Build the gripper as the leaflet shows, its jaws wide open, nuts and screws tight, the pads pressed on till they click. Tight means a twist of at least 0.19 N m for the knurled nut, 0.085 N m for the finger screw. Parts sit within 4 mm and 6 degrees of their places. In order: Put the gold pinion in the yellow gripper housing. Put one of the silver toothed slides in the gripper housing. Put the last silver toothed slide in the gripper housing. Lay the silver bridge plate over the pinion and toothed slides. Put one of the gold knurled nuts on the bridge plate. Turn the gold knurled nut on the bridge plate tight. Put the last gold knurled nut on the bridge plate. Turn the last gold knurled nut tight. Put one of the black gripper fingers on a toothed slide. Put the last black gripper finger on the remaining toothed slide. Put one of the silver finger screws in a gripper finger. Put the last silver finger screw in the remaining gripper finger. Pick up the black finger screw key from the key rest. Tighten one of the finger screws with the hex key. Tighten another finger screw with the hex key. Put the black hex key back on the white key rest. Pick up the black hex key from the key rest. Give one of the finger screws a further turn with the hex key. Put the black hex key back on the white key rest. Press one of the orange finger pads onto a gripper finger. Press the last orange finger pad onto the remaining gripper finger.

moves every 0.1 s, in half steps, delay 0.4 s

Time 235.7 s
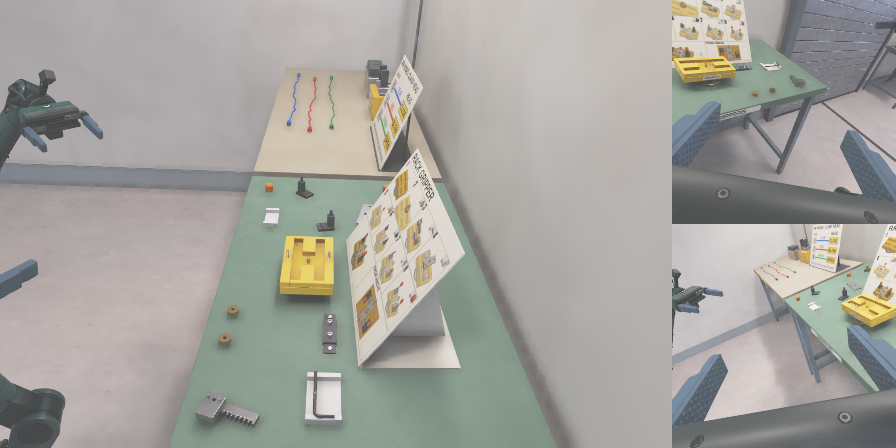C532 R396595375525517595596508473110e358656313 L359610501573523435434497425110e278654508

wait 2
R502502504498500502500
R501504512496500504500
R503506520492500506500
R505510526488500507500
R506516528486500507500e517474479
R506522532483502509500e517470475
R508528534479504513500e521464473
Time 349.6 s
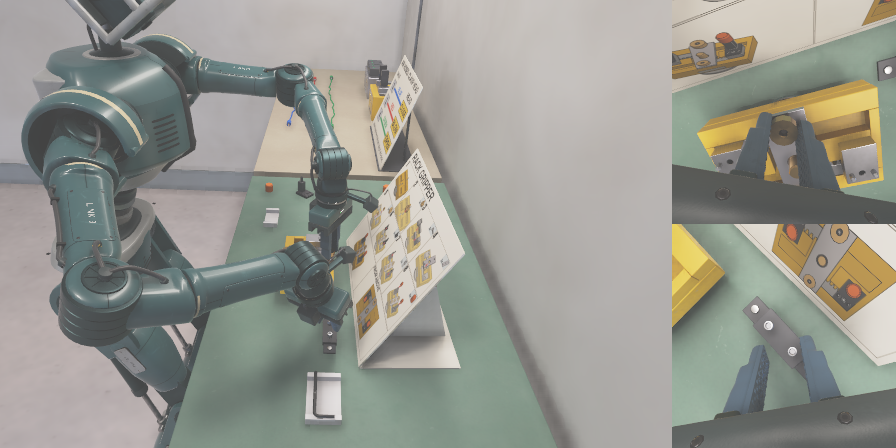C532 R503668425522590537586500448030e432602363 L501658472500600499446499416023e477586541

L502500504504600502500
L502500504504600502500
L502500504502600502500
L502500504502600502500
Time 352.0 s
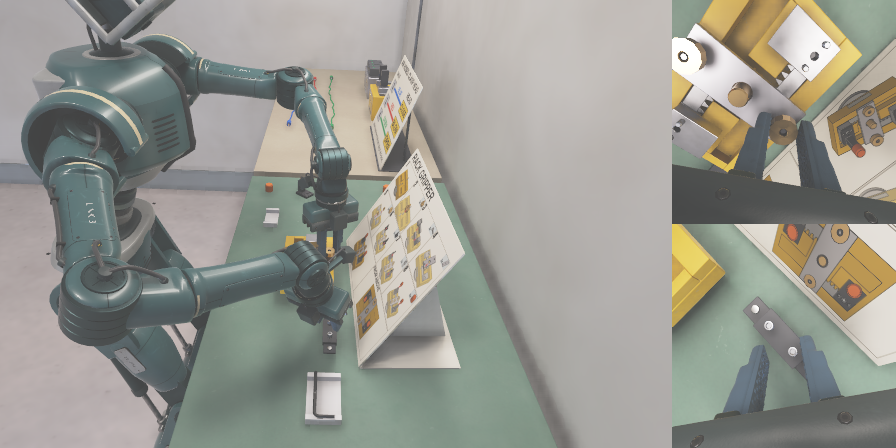C532 R503668426522590537586500448030e432602363 L501659473500600500587500550029e477588542

L500500500500420498500
L500500500498402498500
L500500500498400498500
L500500500498400498500e500492500
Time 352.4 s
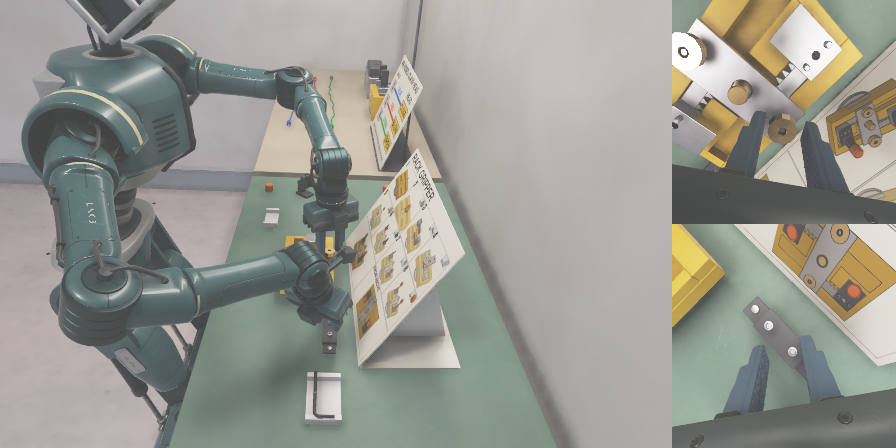C532 R503668426522590537586500448030e432602363 L501659472500600500583500556033e477588542

L500500500498400498500
L500500500498400500500
L500500500498400500500
L500500500500400498500
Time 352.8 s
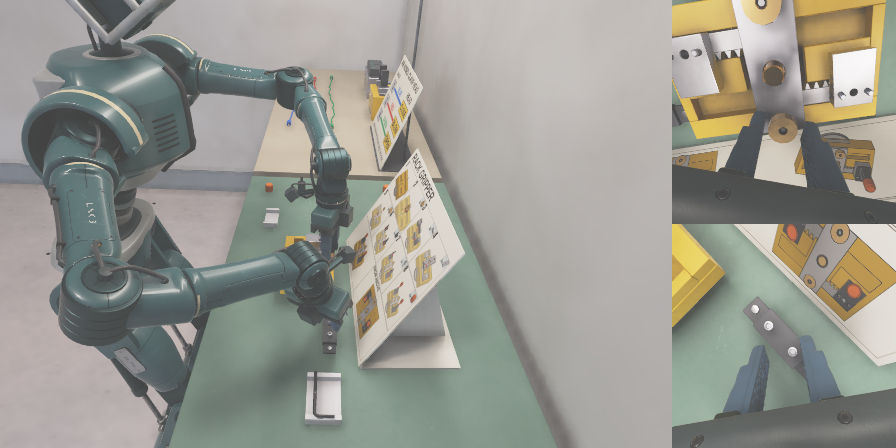C532 R503668426522590537586500448030e432602363 L501659472500600500524500597033e477588542

L500500500500400498500
L500500500498400498500
L500500500498400498500
L500500500498400498500
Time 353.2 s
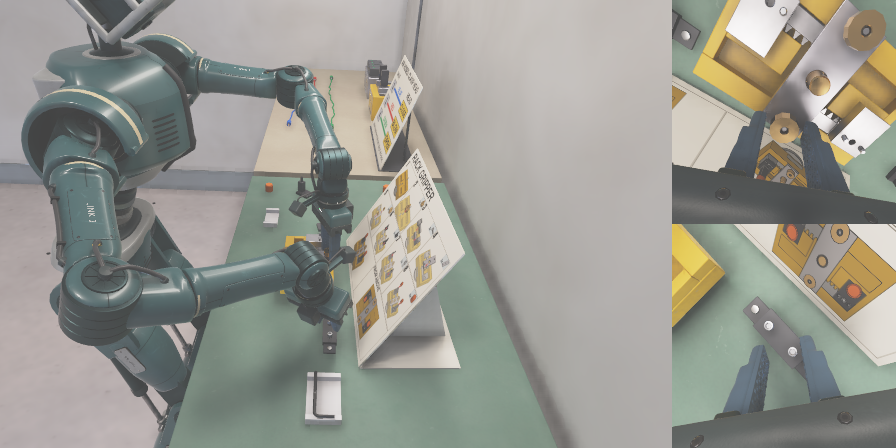C532 R503668426522590537586500448030e432602363 L501659472500600500450500587033e477587541

L500500500498398498500
L500500502498398498500
L500500500500400498500e500494496
L500500500500400498500
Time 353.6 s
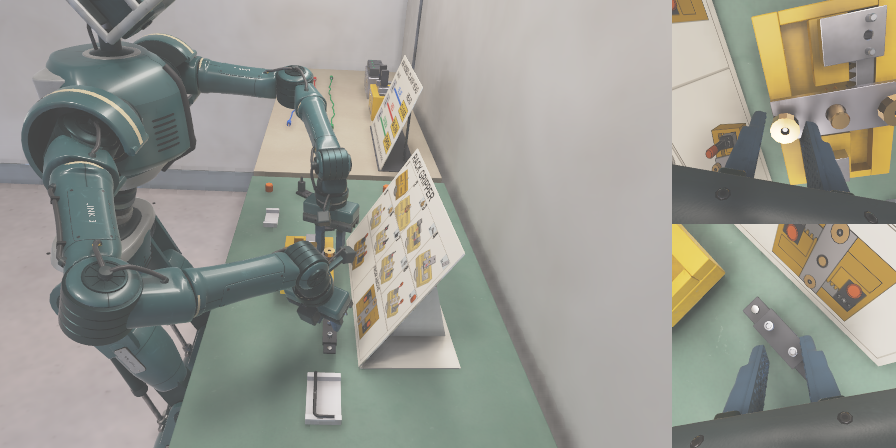C532 R503668426522590537586500448030e432602363 L501659472500600500404500528033e477587541

L500500500498400498500
L500500500498400498500
L500500500498400498500
L500500500498400498500
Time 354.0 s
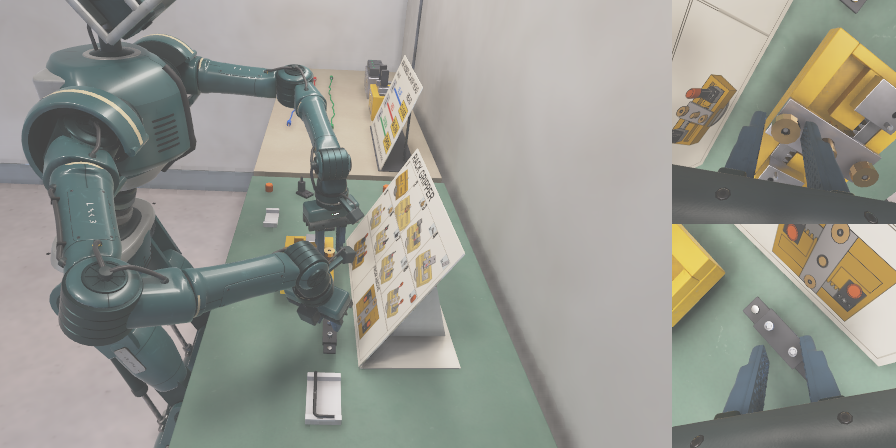C532 R503668426522590537586500448030e432602363 L501659472500600500412500453033e477587541

L500500500498400498500
L500500500498400500500e500490498
L500500500500400500500
L500500500500400498500
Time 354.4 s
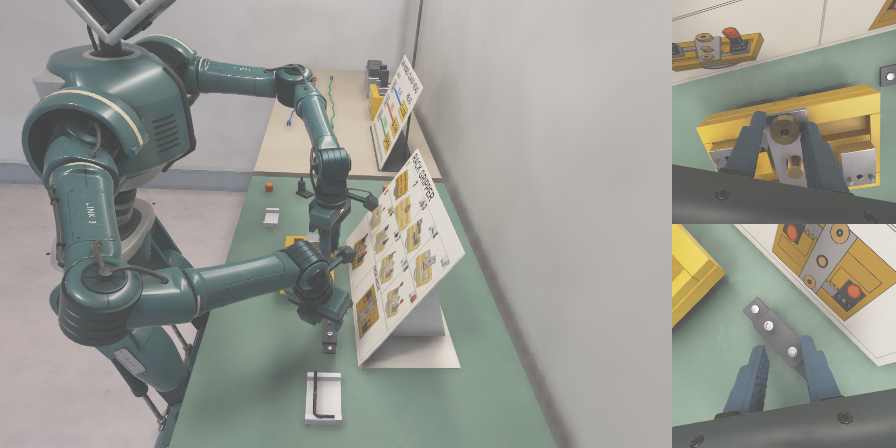C532 R503668426522590537586500448030e432602363 L501659472500600500478500402033e477587541

L500500500498400498500
L500498500498400498500
L500500500500400498500
L500500500500400498500
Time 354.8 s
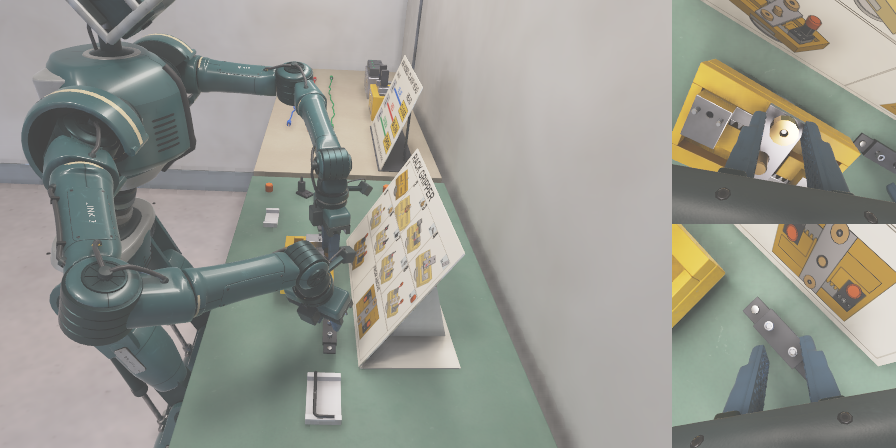C532 R503668426522590537586500448030e432602363 L501659472500600500544500410033e477585541

L500500500498406498500
L500500500498442500500
L500500502500480500500
hold
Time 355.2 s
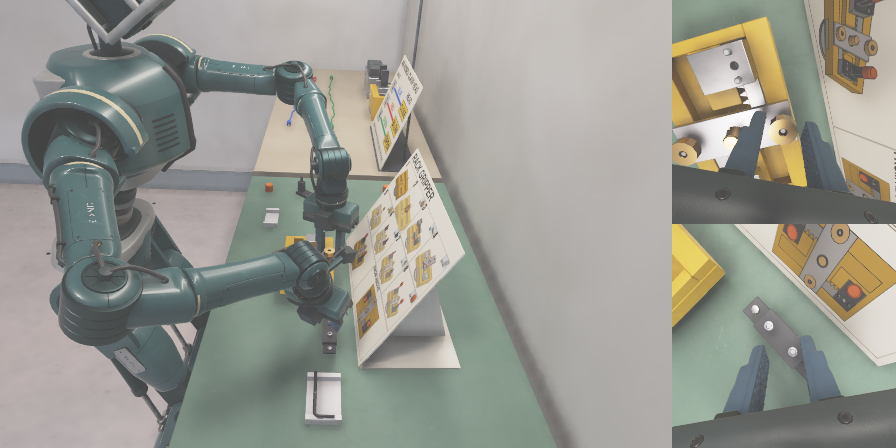C532 R503668426522590537586500448030e432602363 L501659472500600500597500475033e477585540

L500500500500500500467
hold
hold
hold
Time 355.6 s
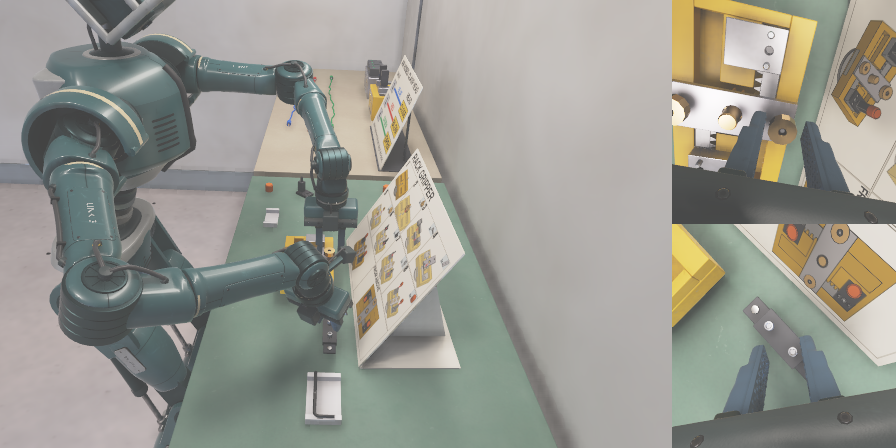C532 R503668426522590537586500448030e432602363 L501658473500600500600500501033e477584541

L502500500500508500500
L502500500500544500500
L502500500500580502500
L502500500502596502500
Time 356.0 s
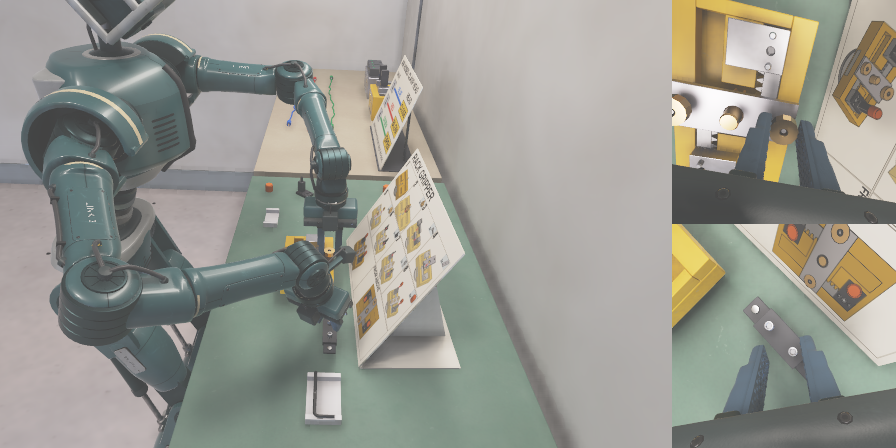C532 R503668426522590537586500448030e432602363 L500658472500600500600500501024e477584541

L502500500502600502500
L502500500502600502500
L500500500502600502500
L500500500502600502500
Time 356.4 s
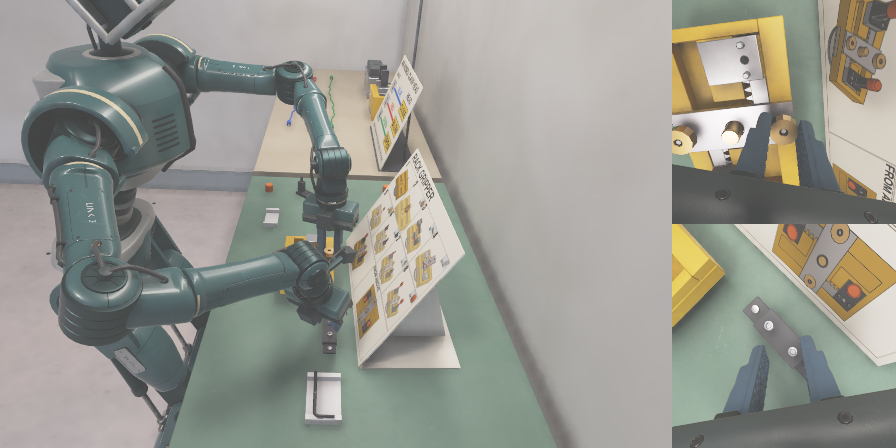C532 R503668426522590537586500448030e432602363 L501658472500600500588500452023e477585541

L500500500504602502500
L500500502504602502500
L500500502504600502500
L500500502504600502500
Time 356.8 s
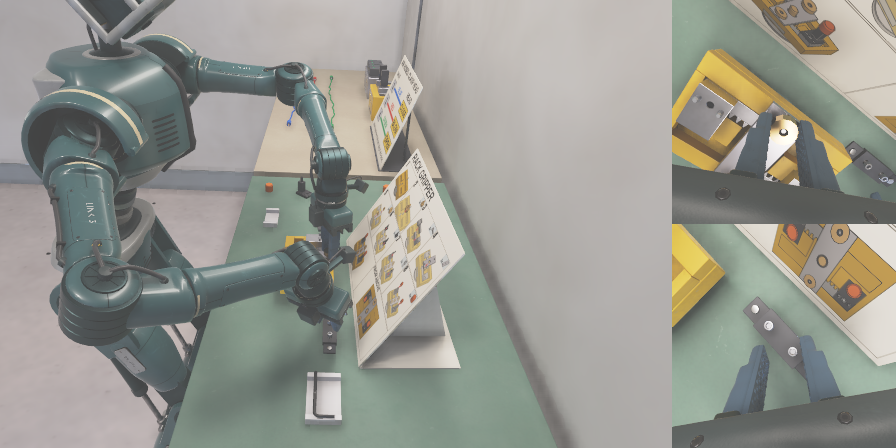C532 R503668426522590537586500448030e432602363 L501659472500600499539499408023e477586541

L500502502504600502500
L500500502502600502500
L500500502502600502500
L500500504504600500500
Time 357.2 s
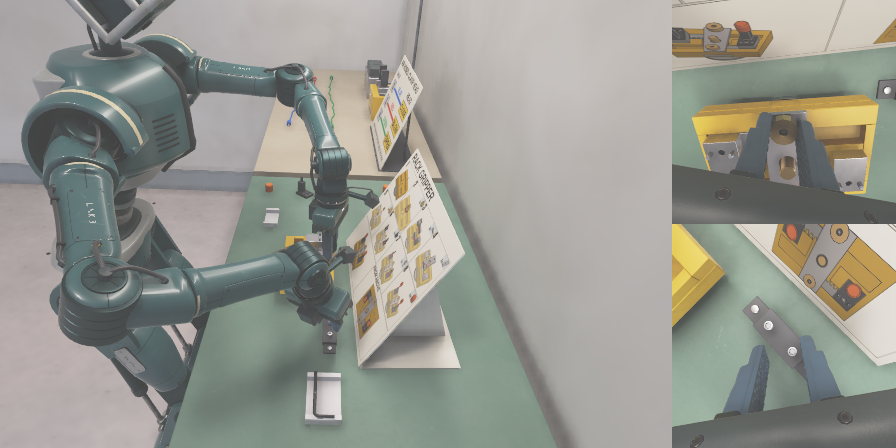C532 R503668425522590537586500448030e432602363 L501659472500600499464499407023e477586541

L500500504502600500500
L502500504502600502500
L502500504504600502500
L502500504504600502500
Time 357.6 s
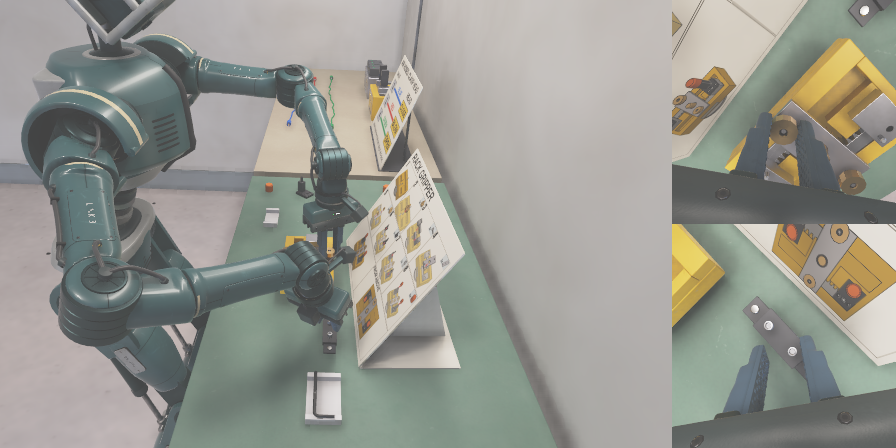C532 R503668425522590537586500448030e432602363 L501659472500600499406500467023e477587541

L502500504502600502500
L502502504502600502500
L504502504502600500500
L504502504504600500500
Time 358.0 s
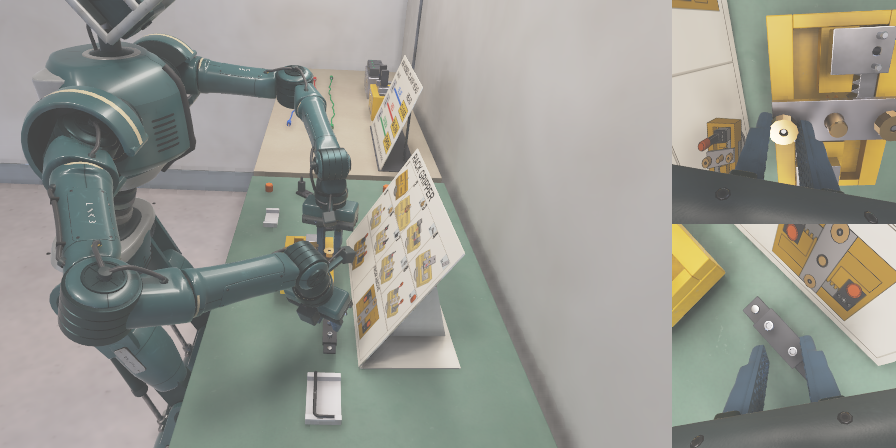C532 R503668426522590537586500448030e432602363 L500659472500600500409500542023e477587541

L504500502504600502500
L504500502504600502500
L504500502502600500500
L504502502502602500500
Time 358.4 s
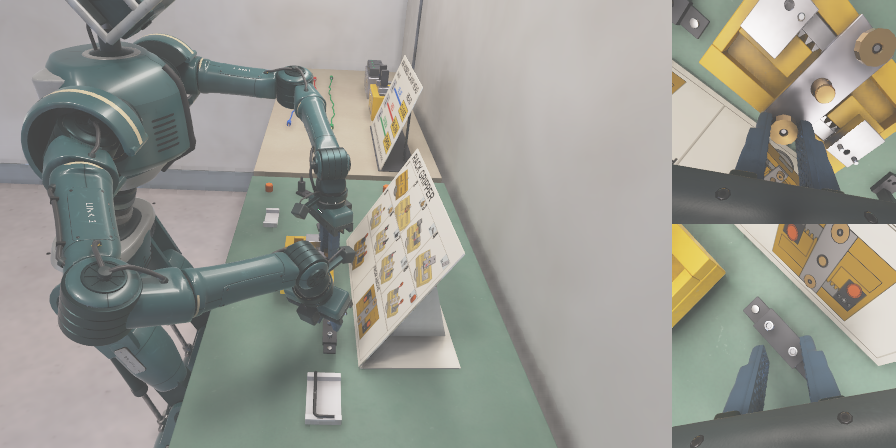C532 R503668426522590537586500448030e432602363 L500659472500600499455501589023e477588542

L504502502504602500500
L504502500504600500500
L504500500502592500500
L504500500502558500500
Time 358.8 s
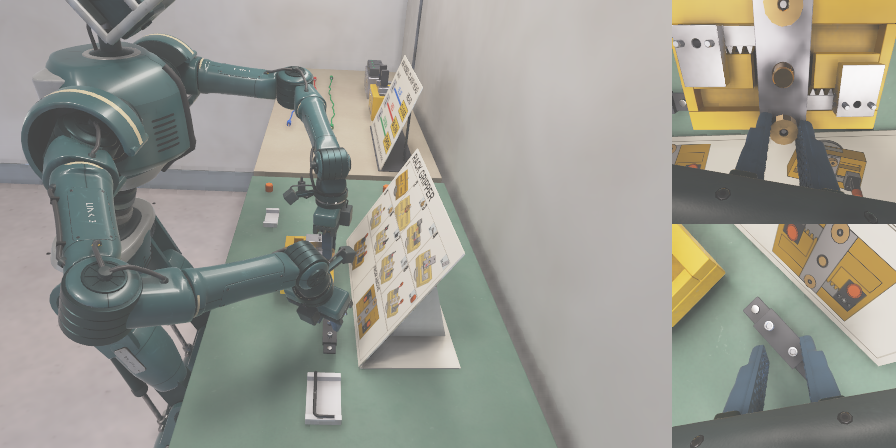C532 R503668426522590537586500448030e432602363 L500659472500600499539501592023e477588542

hold
hold
hold
L502500500500500498515
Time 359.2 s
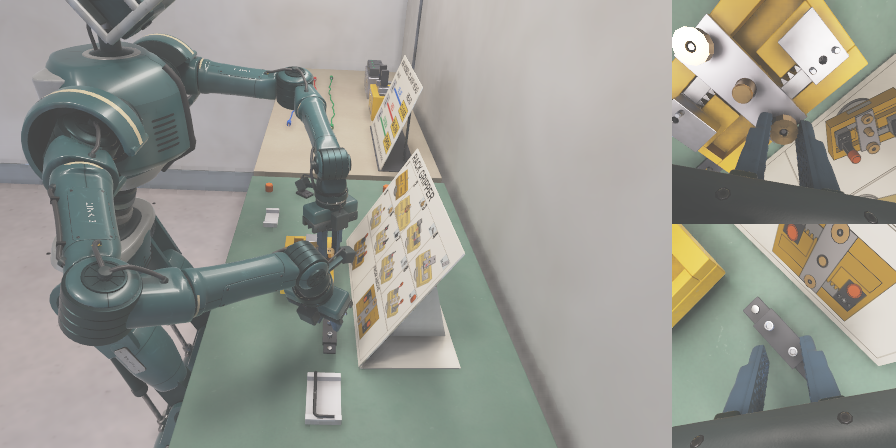C532 R503668426522590537586500448030e432602363 L500659473500600500584501554023e477588542

L502500500500500498510
hold
hold
L500500498500476500500
L500500500500436500500
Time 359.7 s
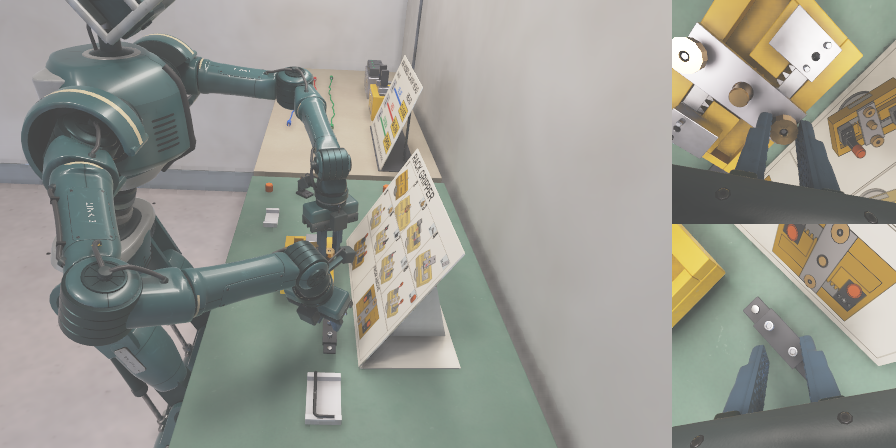C532 R503668426522590537586500448030e432602363 L500659473500600500586500550024e477588542

L500500500498408498500
L500500500498400498500
L500500500498400498500
L500502500500400498500e500494496
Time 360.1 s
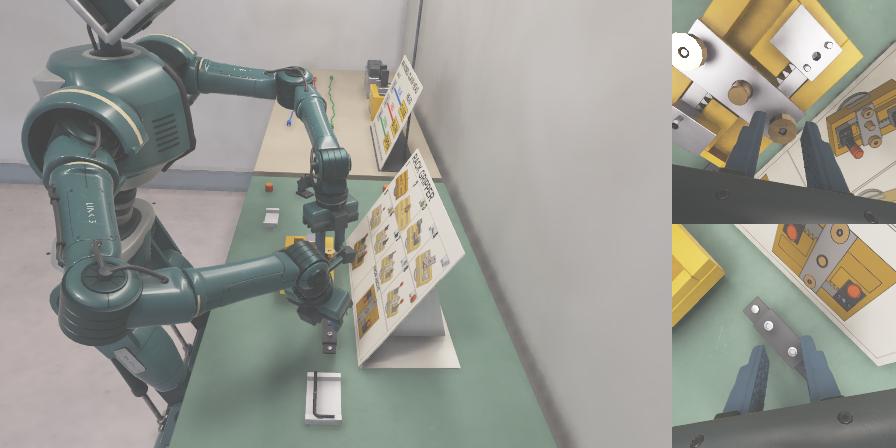C532 R503668426522590537586500448030e432602363 L501659472500600500578500562033e477588541

L500500500498400498500
L500500500498400498500
L500500500498400498500
L500500500498400500500
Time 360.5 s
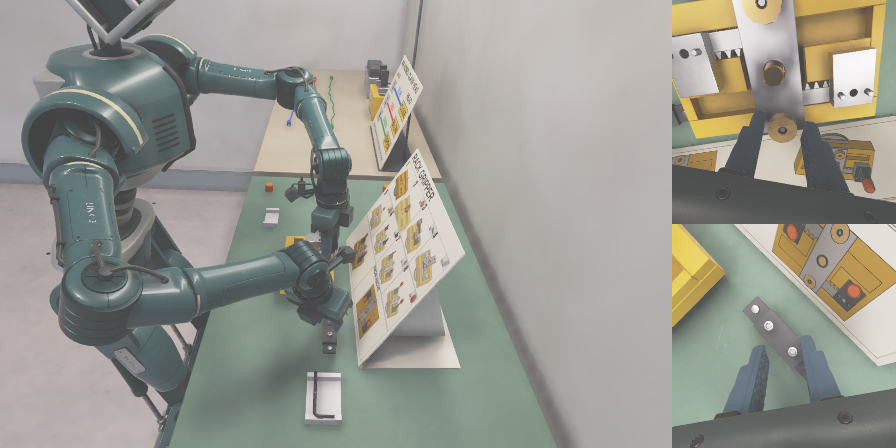C532 R503668426522590537586500448030e432602363 L501659473500600500524500597033e477588542

L500500500498400500500
L500500500500400498500
L500500500500400498500
L500500500498400498500
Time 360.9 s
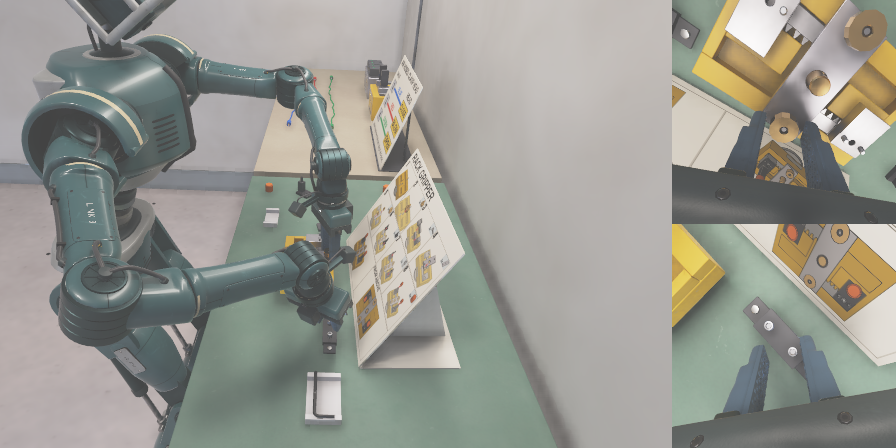C532 R503668426522590537586500448030e432602363 L501659472500600500442500581033e477588541

L500500500498398498500e500490500
L500500500498398498500
L500500500498400498500
L500502500500400498500
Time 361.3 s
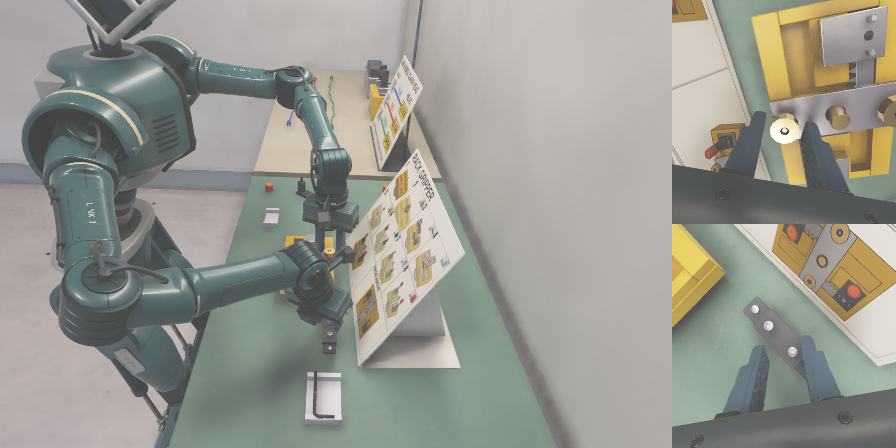C532 R503668426522590537586500448030e432602363 L501659472500600500402500518033e477588541

L500500500500400498500
L500500500498400498500
L500500500498400498500
L500500500498400498500
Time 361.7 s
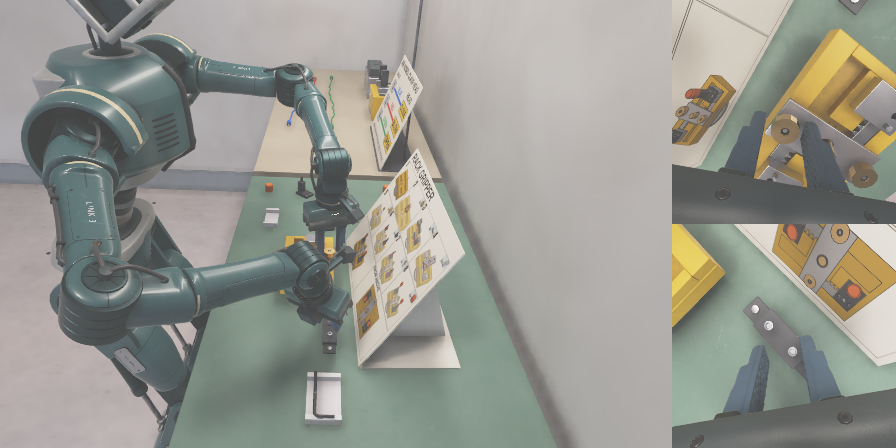C532 R503668426522590537586500449030e432602363 L501659472500600500417500444033e477586541

L500500500498400498500
L500500500500400498500
L500500500500400500500
L500500500498400498500
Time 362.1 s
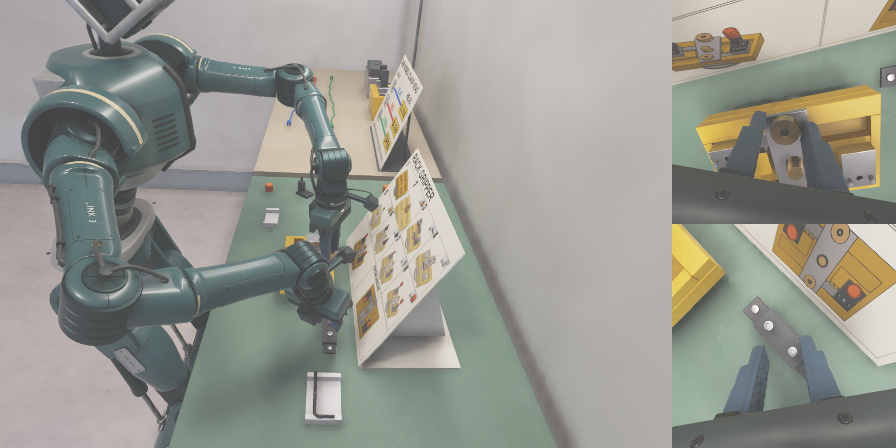C532 R503668426522590537586500448030e432602363 L501659472500600500470500405033e477586541

L500500500498400498500
L500500500498400498500e500492500
L500500500498398498500
L500498500500400498500
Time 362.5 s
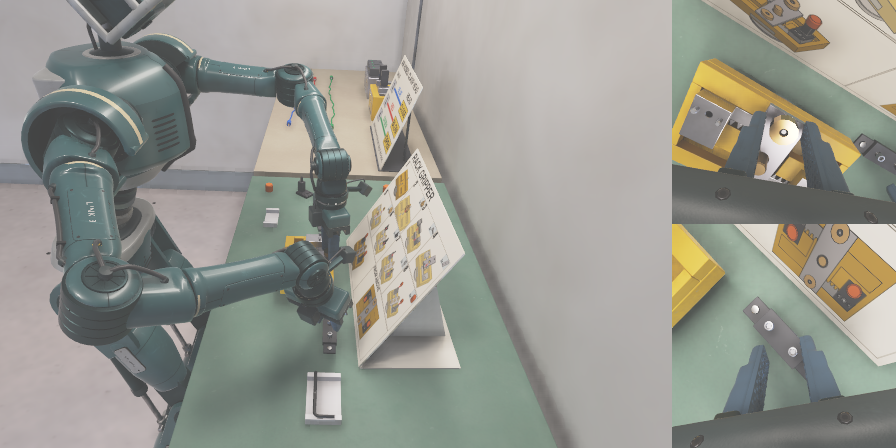C532 R503668426522590537586500448030e432602363 L501659472500600500553500415033e477586541

L500498500500424500500
L500500500500464500500
L500502500500490500500
hold
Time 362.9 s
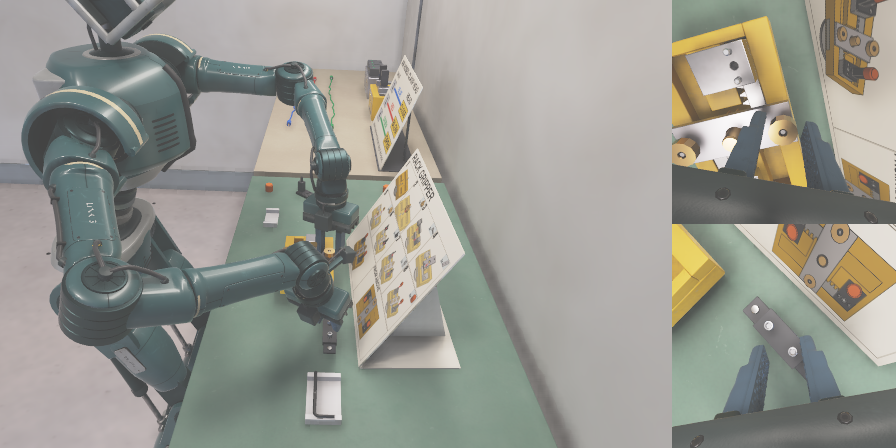C532 R503668426522590537586500448030e432602363 L501659472500600500594500466033e477585541

L500500500500500500467
hold
hold
hold
